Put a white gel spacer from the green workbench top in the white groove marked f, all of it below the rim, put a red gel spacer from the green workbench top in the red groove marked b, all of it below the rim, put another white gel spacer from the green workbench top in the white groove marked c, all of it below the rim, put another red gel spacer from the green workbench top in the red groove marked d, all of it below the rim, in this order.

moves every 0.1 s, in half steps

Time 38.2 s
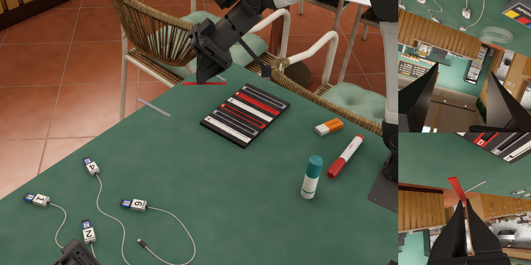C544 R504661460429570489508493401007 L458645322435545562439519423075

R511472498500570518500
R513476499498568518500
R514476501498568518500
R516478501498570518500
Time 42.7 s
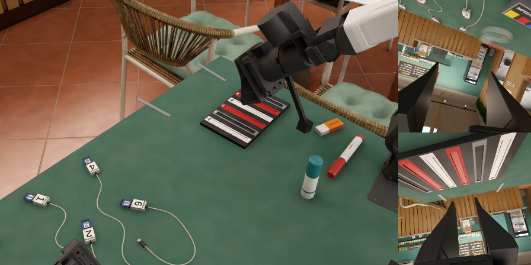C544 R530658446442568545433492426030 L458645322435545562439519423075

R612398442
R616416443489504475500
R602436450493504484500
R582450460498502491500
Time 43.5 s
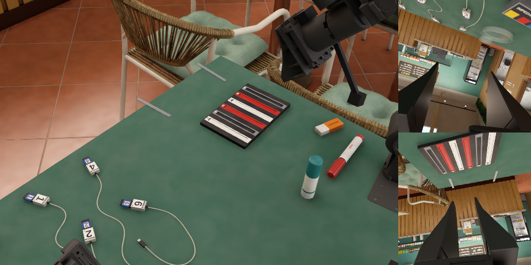C544 R547639437446573542433493426030 L458645322435545562439519423075

hold
hold
hold
hold
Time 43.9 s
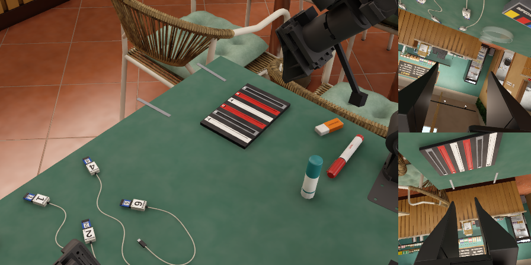C544 R547639436446573542433493426030 L458645322435545562439519423075

hold
hold
hold
hold
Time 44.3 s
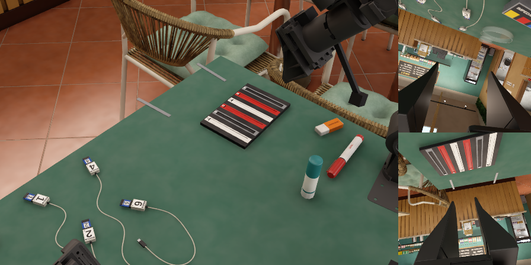C544 R547639436446573542433493426030 L458645322435545562439519423075

done
